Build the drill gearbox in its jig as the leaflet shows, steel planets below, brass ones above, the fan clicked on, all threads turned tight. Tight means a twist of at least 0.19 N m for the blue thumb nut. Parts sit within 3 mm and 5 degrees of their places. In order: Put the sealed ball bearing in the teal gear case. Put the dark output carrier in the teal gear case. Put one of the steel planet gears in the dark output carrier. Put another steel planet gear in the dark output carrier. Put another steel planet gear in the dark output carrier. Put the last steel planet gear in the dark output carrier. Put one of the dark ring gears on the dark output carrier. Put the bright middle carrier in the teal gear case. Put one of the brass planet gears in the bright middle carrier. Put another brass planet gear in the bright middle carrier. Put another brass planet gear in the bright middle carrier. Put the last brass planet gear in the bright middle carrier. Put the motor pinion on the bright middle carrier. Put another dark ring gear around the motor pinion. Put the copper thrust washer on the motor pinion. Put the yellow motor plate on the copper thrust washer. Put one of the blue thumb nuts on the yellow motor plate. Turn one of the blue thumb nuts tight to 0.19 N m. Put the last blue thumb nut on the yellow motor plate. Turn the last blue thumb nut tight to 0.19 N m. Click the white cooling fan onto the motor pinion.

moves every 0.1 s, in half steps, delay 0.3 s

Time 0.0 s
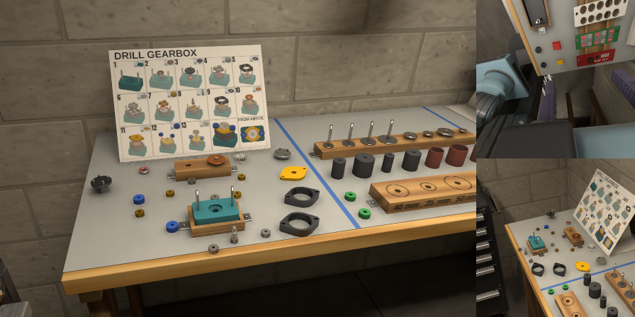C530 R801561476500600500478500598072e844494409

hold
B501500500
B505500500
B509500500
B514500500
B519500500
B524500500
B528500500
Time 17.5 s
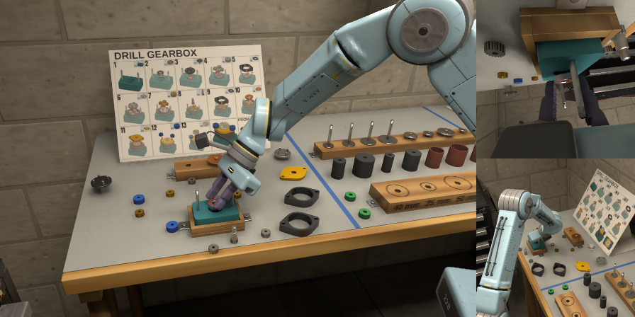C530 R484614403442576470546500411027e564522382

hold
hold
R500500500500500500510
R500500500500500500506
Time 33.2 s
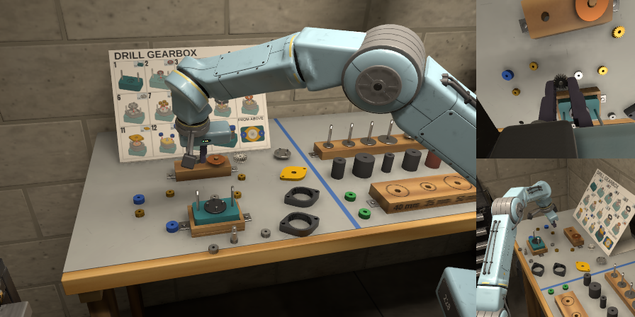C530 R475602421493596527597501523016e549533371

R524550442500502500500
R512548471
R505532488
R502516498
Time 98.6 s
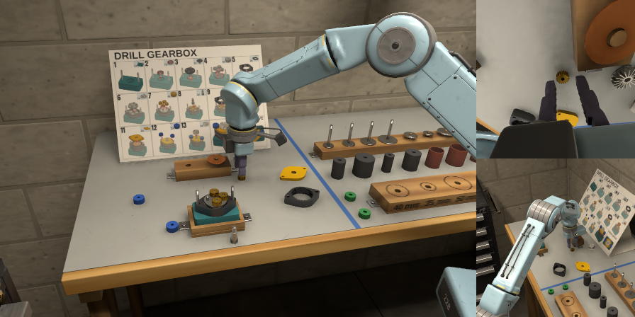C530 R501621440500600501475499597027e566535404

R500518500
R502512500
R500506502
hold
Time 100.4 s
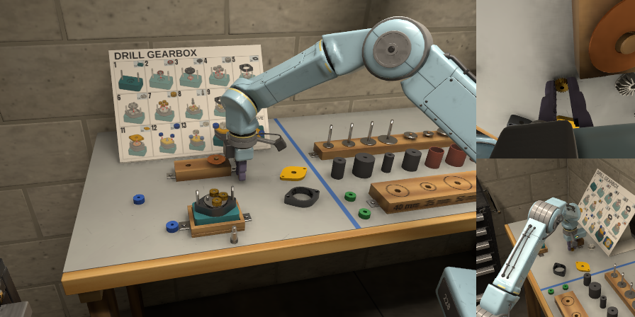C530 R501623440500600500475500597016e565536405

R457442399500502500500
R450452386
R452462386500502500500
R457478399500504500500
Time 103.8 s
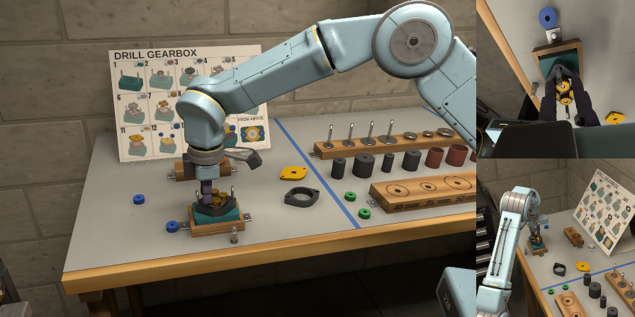C530 R483610397498600501478499598021e557528381

R540488467500448498500
R551496460500436498500e540466505
R551500462500436498500
R542502469500444498500
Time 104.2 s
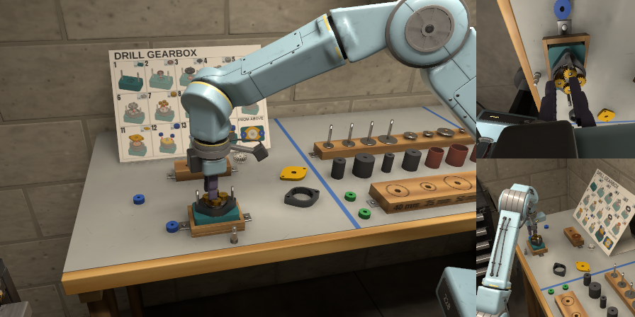C530 R487605394498600500461499592018e561524380

R528504476500462500500
R519504485500478500500
R508502495500490500500
R500500498500496500500
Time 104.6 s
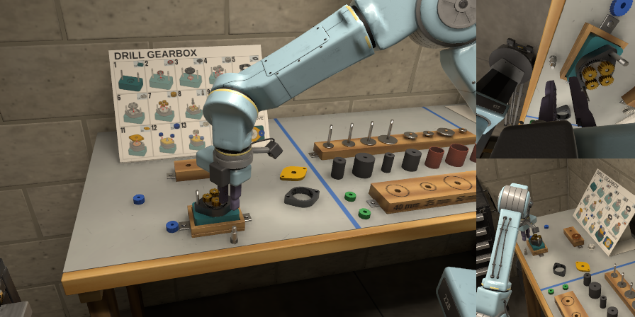C530 R497605386500600500425500566018e568517381

hold
hold
R500504500
R500512500500498500500
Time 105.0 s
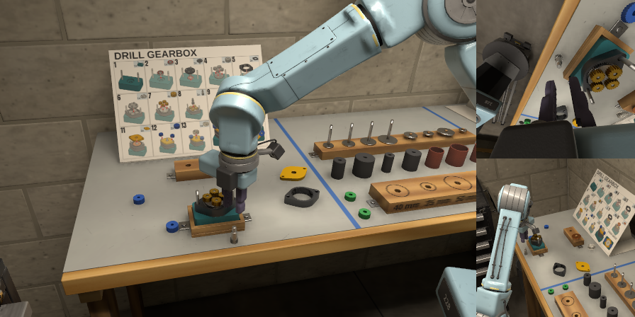C530 R498606385500600501420499560018e570516381

R500524500500496500500
R500534498500496500500
R502544498500494500500
R500550500500494500500
R500546500
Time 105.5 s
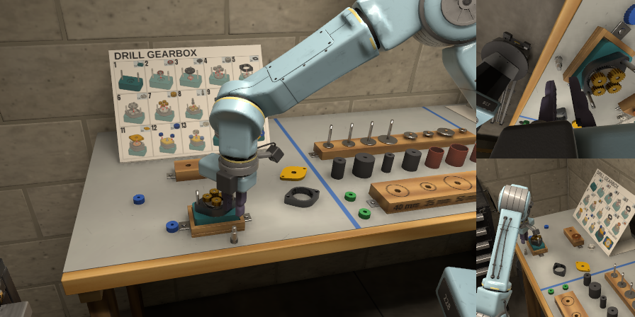C530 R498609385499600501419499559018e569517381

R500540500
R500526500500500500500
R500516502
hold
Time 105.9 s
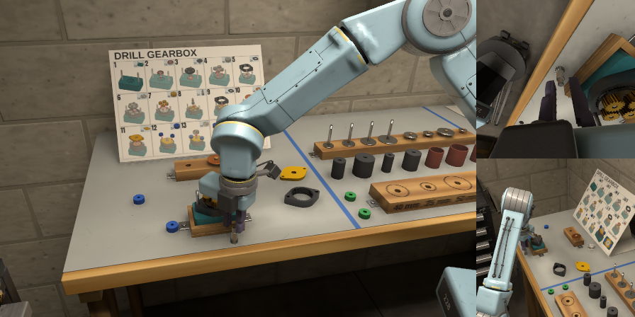C530 R498619385500600500417500556018e565521383

R498502502
R498500500500500500482
R500500500
hold
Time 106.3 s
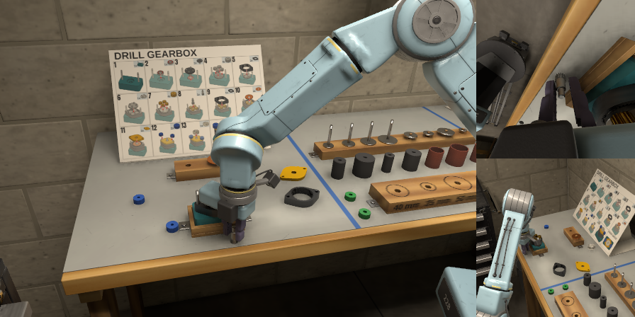C530 R498623385500600500417500556018e563523384

hold
hold
hold
R500488500
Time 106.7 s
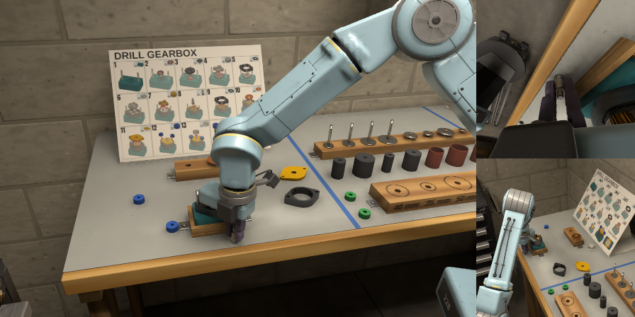C530 R498623385500600500417500556011e563523384

R500472500
R498450504
R493432510500496500500
R484424525500490500500
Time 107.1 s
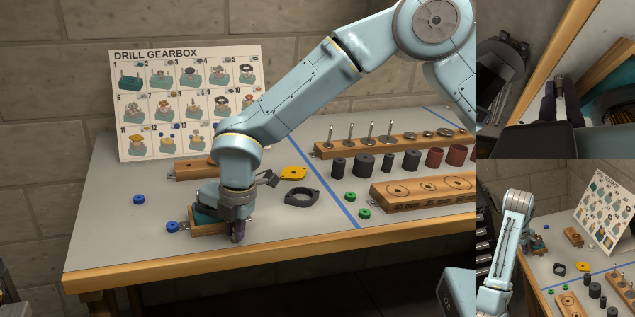C530 R498623385500600500417500556011e564522384

R473428542500484500500
R462454555500480500500
R462480557500480500500
R471504544500486498500
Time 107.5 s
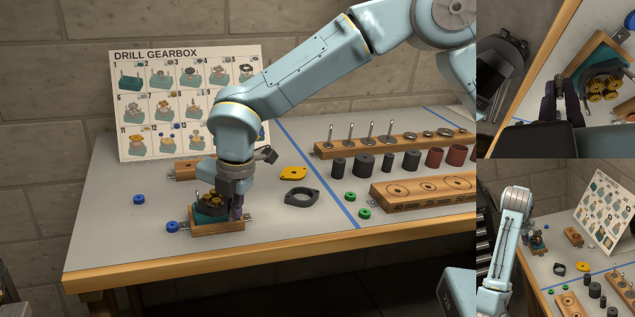C530 R497608387500600501415499553011e568518383

R484512525500492500500
R493510510
hold
hold
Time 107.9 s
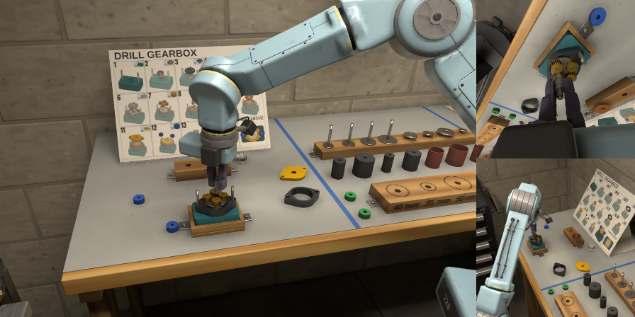C530 R489602399500600500409500542011e565523387

hold
R500502500
R500506500
R500510500
R498510500
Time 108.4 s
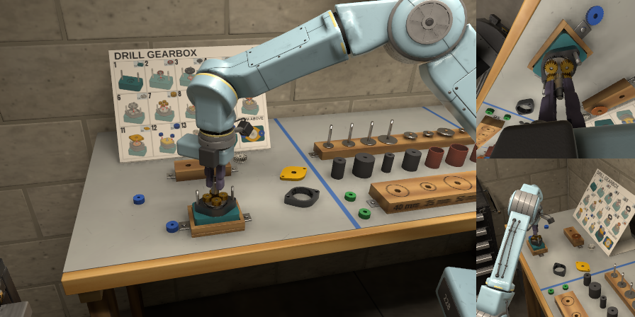C530 R488603400500600500408500540011e564525388

R500510500
R500510500
R500510500
R500510500
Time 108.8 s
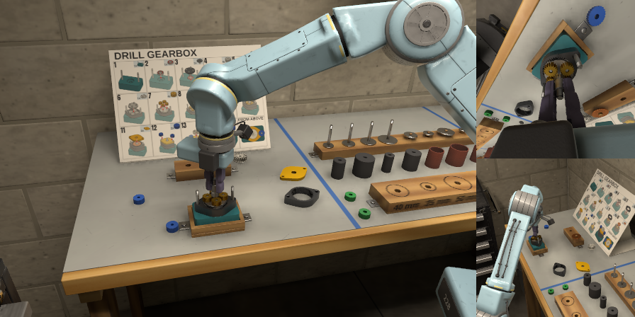C530 R488605400500600500408500540011e563525389

R500508500
R500504500
hold
hold
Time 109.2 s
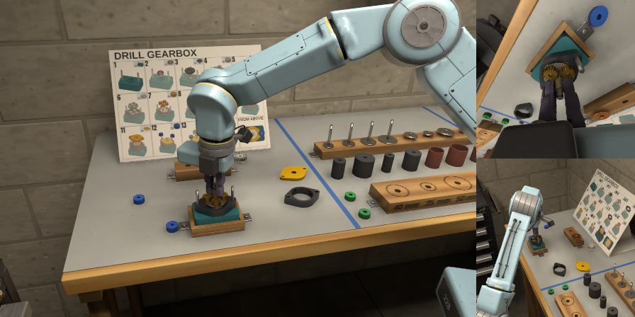C530 R488608400500600500408500540011e563526389

R500502500500500500510
R500502500500500500505
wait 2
R502500500
R502498498
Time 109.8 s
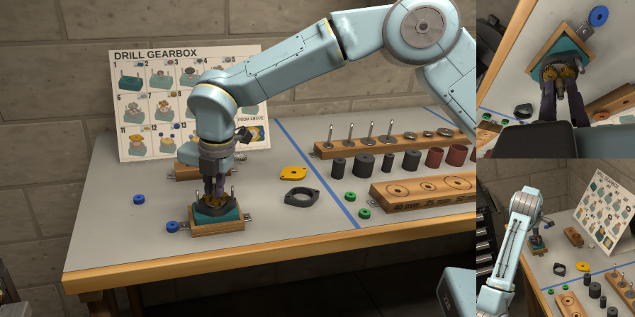C530 R488608400500600501408499540016e563526389

R502492498
R500480498
R500466500
R502450502500502500500
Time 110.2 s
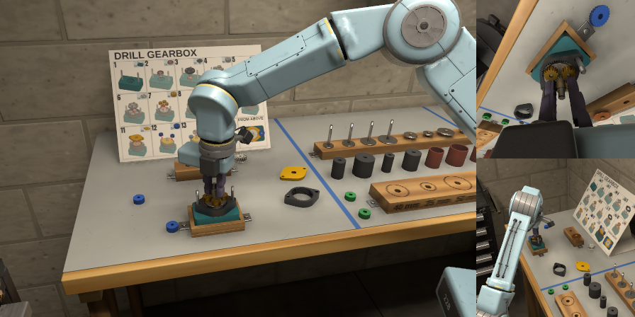C530 R489608400500600500408500540016e563526389

R518456505500510500540
R541478509500520500540
R565500515500532500540
R587518520500542500540
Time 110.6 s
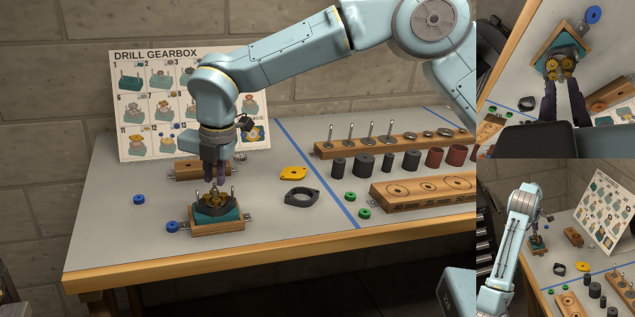C530 R489599400500600501409499542016e565523388

R600532527500550500540
R606540530500552498540
R604546528500552498540e550474506
R600548529500552500533e541480509
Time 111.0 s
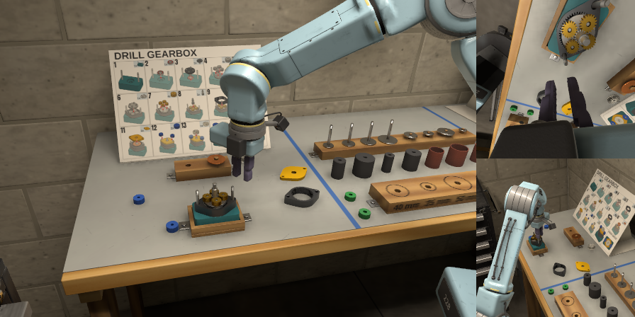C530 R505601404499600501423499564019e575515387

R590548529500548500500e532486506
R575544523500538500500e520494505
R553536516500526500500
R533526510500516500500
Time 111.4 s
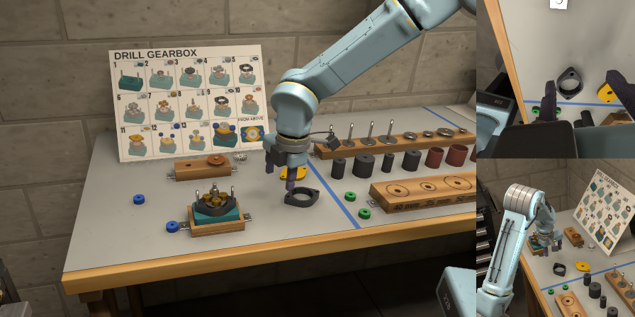C530 R528611410500600501455499589070e586509387

R514514505500508500500
R504506502
hold
hold
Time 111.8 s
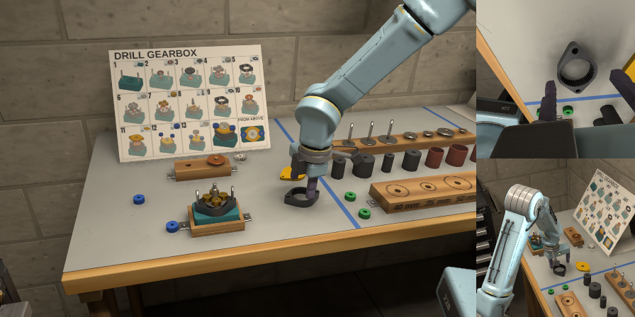C530 R538618413500600500472499596070e589508389

R500506500
R500512500
R500522500
R500528500
R500526500
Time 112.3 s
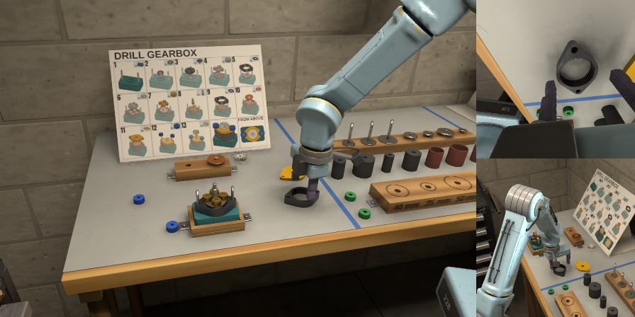C530 R538619413500600501472499596070e588508389

R500516500
R500506502
hold
R500500502500500498460
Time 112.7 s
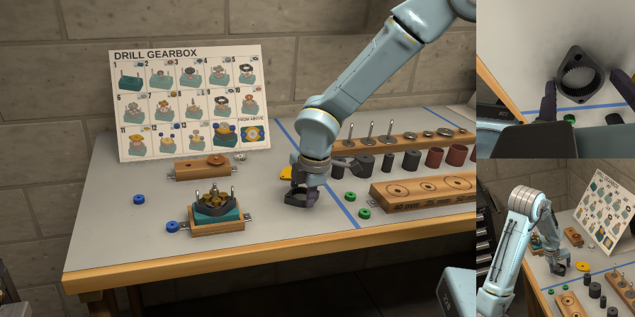C530 R538624413500600500472500596070e586511391

R500500502500500498460
R498500500500500500460
R500500500500500500460
R500500500500500500490
